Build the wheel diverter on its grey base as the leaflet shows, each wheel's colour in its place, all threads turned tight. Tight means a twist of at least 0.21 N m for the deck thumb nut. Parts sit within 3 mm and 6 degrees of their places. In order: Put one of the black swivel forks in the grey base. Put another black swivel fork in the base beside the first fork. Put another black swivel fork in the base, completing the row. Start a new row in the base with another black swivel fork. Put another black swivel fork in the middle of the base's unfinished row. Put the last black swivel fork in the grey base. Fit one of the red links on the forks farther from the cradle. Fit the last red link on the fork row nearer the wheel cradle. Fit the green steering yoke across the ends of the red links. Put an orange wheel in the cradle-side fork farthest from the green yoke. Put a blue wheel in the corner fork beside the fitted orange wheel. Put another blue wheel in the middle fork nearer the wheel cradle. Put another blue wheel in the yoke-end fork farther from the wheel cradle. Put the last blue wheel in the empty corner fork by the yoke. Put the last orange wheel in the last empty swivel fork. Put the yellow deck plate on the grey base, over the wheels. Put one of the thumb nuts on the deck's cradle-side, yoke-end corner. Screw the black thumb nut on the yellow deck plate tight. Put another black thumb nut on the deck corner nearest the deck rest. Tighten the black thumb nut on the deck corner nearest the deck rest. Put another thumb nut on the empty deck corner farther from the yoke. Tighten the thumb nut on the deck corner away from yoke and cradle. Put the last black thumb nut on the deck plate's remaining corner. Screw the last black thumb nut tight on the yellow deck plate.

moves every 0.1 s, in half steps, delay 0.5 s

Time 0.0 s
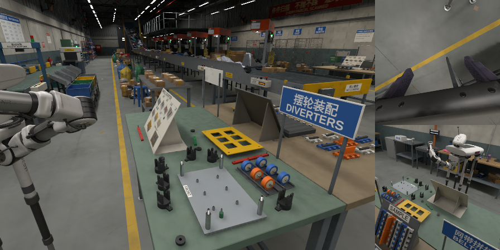C522 R374576332500600500496500600110e409552408

hold
R500496500
R500486500e500486500
R500470500e500470500
R500454500e500456500
R500446500e498450498
R500446500e498450498
R500452500e500454500
R500454500e500454500
R500456500e500454500
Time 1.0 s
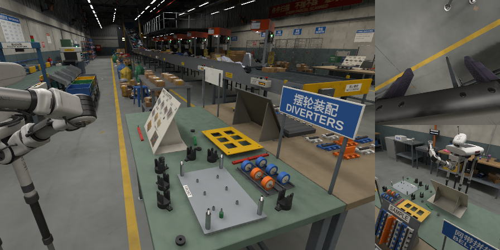C522 R374572332500600500496500600110e409547408

R500454500e500454500
R500456500e500454500
R500456500e500454500
R500456500e500454500
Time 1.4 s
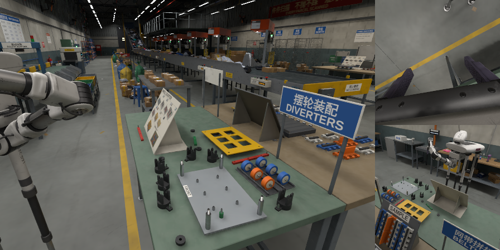C522 R374560332500600500496500600110e409537408

R500460500e502458502
R500472500e504466502
hold
hold
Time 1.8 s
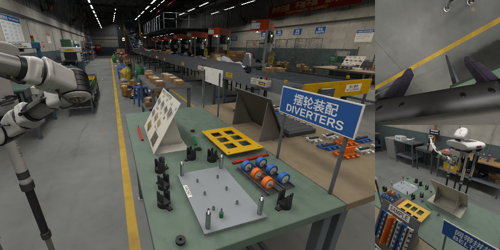C522 R374551332500600500496500600110e409528408

hold
hold
hold
R500500504
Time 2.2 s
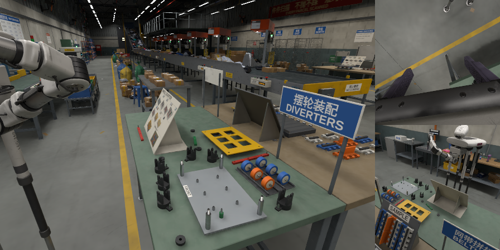C522 R374545332500600500496500600110e409521408

R498502524500496498500
R495504551500492498500
R498506587500488496500
R507506612501484494500
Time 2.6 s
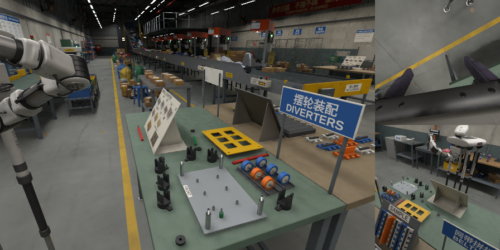C522 R374545332500600500496500600110e409521408

R518504625501482492500
R526502628501482494500e483494640
R532500628501482494500e472496645
R536498627503480494500e456494647
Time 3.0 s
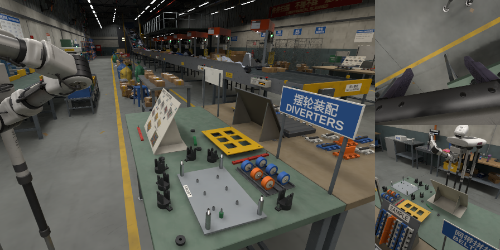C522 R374546339501600500493501600110e411521417

R538498627503480494500e440496648
R540500627503482494500e422496648
R538498627503482494500e407498641
R538498627505482493500e392500633
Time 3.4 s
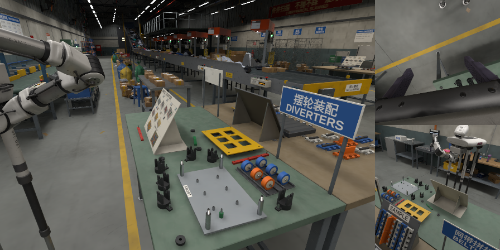C522 R378547363506600500481501598110e408522444

R538498627505482493500e369492625
R538500627503482494500e358494610
R536498629503482494500e356498590
R536498627505482493500e362504571
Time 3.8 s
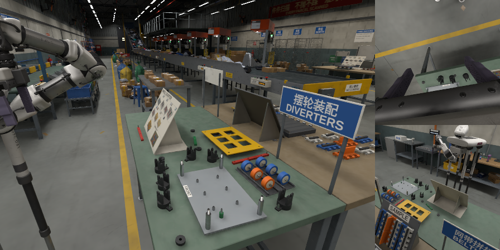C522 R385547389511599502468501595110e394522473

R538500627505480493500e368502553
R538500627505480493500e377502538
R538498627505482493500e392504526
R538498627505482493500e399496514
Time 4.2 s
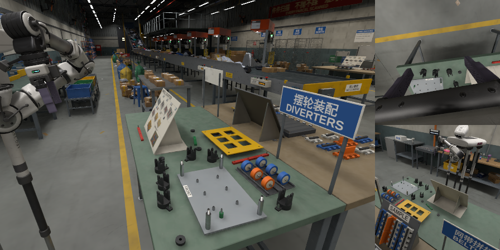C522 R393547414515599506456501590110e367522496

R538500627505482493500e419502510
R538500627507482493500e443514509
R538500627507482493500e463522510
R538500627505482493500e458498498
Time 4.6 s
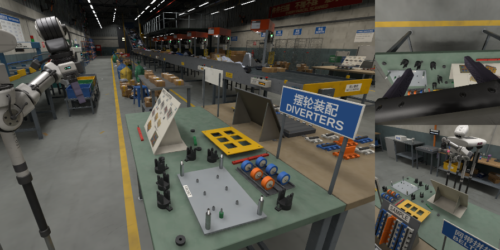C522 R400547439517598511445500583110e342523504

R536500625505480493500e463490495
R536498621508482495500e480496498
R532500607508484495500e496506502
R531500593506486495500e502506502
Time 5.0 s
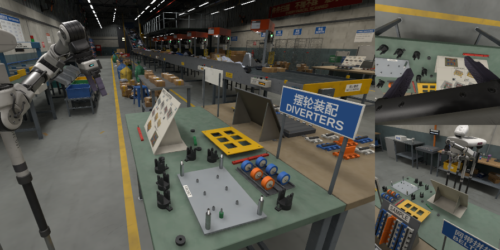C522 R408547464520597517435500576110e329525506

R526500578506488495500
R522500566504490498500
R516500541
hold
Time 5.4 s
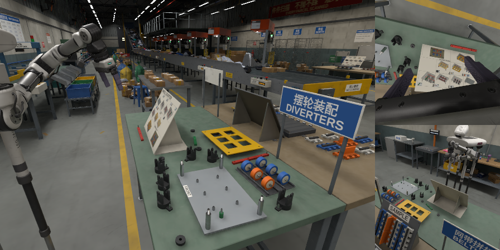C522 R415546492521595523425500567110e324525506

hold
hold
hold
R500500500
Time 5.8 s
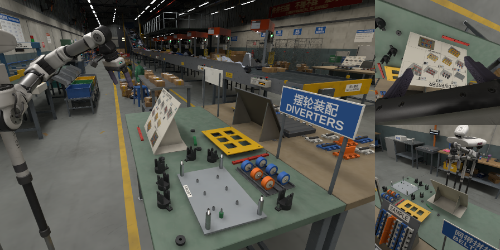C522 R419546504520594526421500561110e325525507

R504504496500500500494
R520526476498504502500
R538552454494508505485
R554574435491510507500
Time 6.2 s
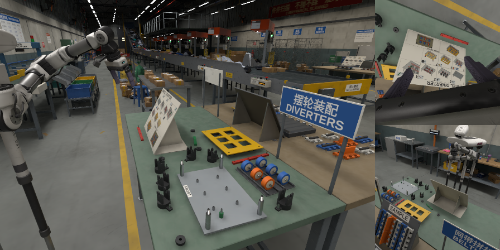C522 R420546505521594527421500561110e325525507

R561584426491510509488
R563588420491512509500
R563588420489512509492
R563586422489512509500
R563586422491512509492
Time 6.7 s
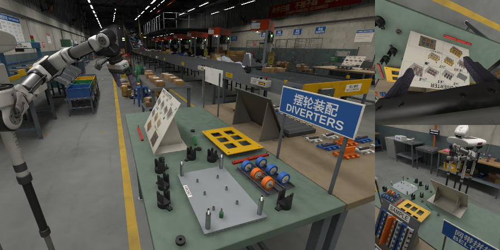C522 R426555497519596523424500564095e332528508

R563588422491514509500
R563588422491514511492
R563586424491512511500
R561586422491512509492
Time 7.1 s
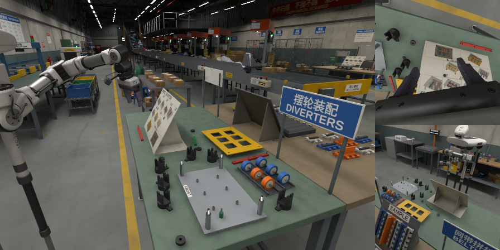C522 R437571483515598515428500570079e349534507

R559582426491512509500
R554578433493512509497
R541570448495508507500
R529562463496506504500
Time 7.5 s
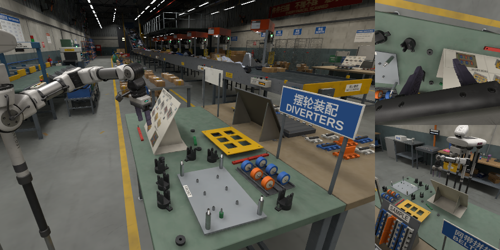C522 R450588468508599508435499576063e368542503

R514548483
R505534493
R500518500
hold
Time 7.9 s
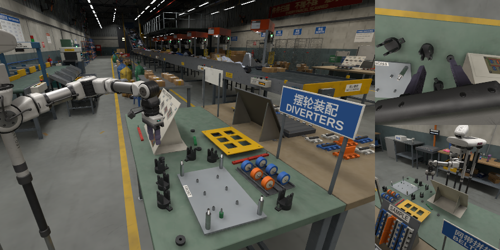C522 R462605453502600502441499581052e383551495

hold
hold
R500520496
R499542492498498500500
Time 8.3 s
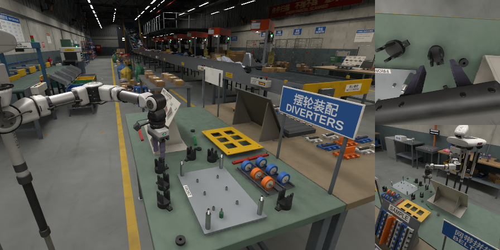C522 R465614450500600501443499582052e386555494

R499556492
R500552498
R500542500
R498532500500500500460
R500518500500500500460
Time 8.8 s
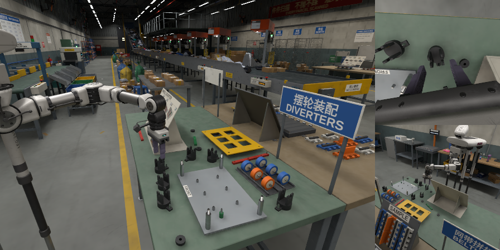C522 R464618449500600500442500582052e386557494

R500508500500500500460
hold
R500500500500500500460
R500500500500500500490
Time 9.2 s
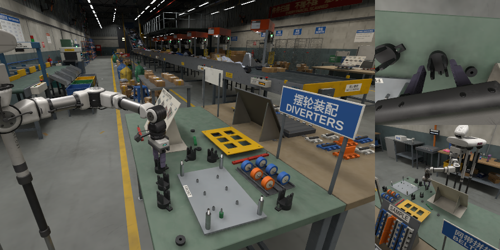C522 R464627449500600500442500581052e386561493

R500500500500500500490
R500500500500500500490
hold
hold
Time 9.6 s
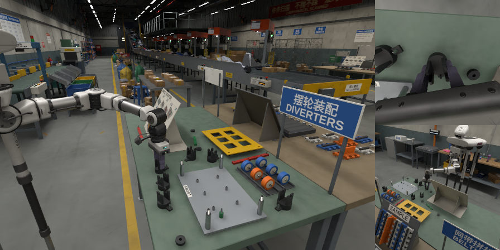C522 R465628449500600500442500581035e386562493

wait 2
R500470500
R500438500
R502402496500496500500
R501386488500488500500
R502396458500464500500
R499424426500438500500
R499462402500422500500
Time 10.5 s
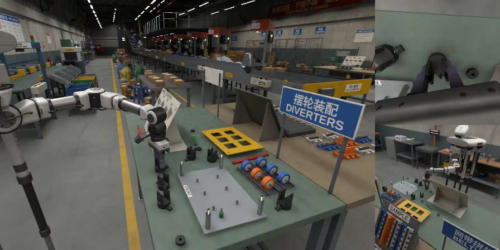C522 R465622449500600500442500581035e386559493

R498486398500416500500
R498498396500414500500
R498500396500412500500
R498500394500412498500
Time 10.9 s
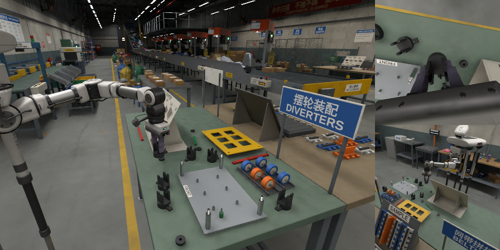C522 R464603441500600500424500565035e389548490

R498500396500412498500
R498500396500412498500
R498500396500412498500
R498498394500412498500
